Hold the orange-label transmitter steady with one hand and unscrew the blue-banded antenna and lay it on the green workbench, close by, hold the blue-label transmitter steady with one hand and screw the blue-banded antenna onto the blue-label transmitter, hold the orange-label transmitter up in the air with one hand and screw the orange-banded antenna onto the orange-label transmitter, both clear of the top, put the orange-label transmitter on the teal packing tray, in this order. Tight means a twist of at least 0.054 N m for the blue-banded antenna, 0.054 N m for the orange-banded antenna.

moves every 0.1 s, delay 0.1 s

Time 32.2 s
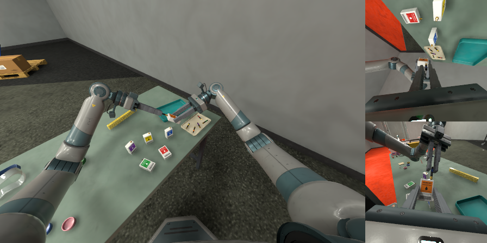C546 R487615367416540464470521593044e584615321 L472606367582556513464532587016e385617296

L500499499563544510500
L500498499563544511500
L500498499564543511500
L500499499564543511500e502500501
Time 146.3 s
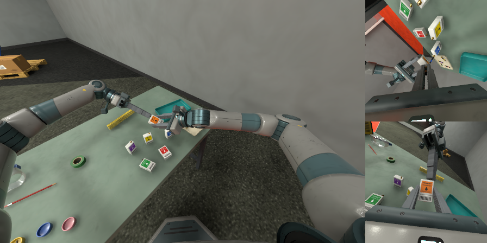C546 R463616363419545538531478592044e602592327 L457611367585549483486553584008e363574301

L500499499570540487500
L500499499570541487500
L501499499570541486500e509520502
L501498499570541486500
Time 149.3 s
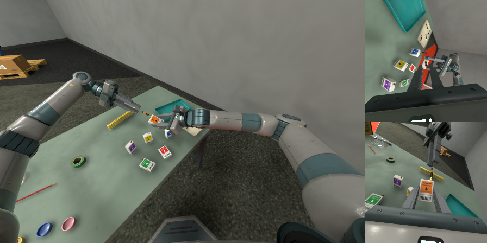C546 R463616363419545538532479592044e602592327 L442602370585549483552416517022e365584299

R508509530484519495500e481492511 L464478506
R511512540480526493500e473490515 L473482504
R514514547477532492500 L481487502
R516515550477536492500
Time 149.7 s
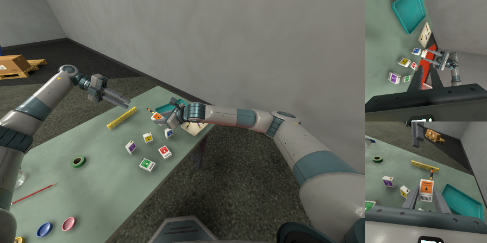C546 R465620373431557545550493586044e597590330 L431596372585549483552416517022e363579300

R517514552478538493500 L496496500
R518514552480540493500e450491516
R518514551482542494500e447490515
R518513551485543494500
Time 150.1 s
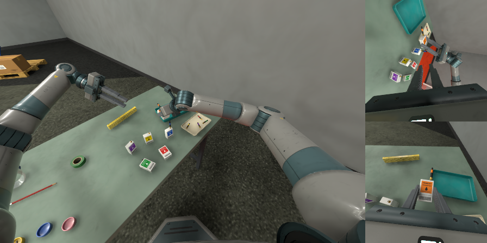C546 R470625390456573552581506559044e584588335 L429594372585549483552416517022e363578300

R518514550487544494500
R518515550490544494500
R518518548493544495500
R517525545496542495500
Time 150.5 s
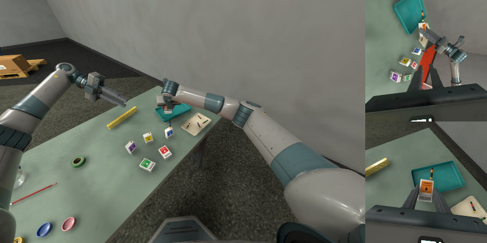C546 R476630407487583554599506514044e566585339 L429594372585550483552416517022e363577300

R516532540499538495500
R513538531501530495500
R511541522502522496500
R507537512502513498500e466507492
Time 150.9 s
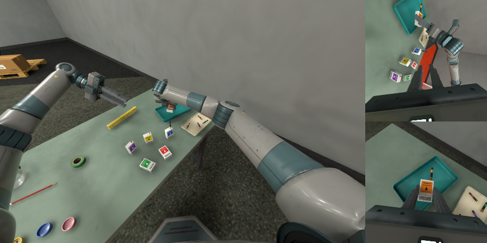C546 R480640419513585551597501475044e546584338 L429594372585550483552416517022e364577300

R505530506e480504495
R503519502501503500500e488500497
R502510500
hold
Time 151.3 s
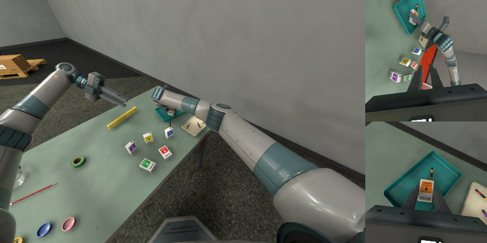C546 R481650422518584551594500466044e538586337 L429594372585550483552416517022e364577300

R501501499500500500517
hold
hold
hold
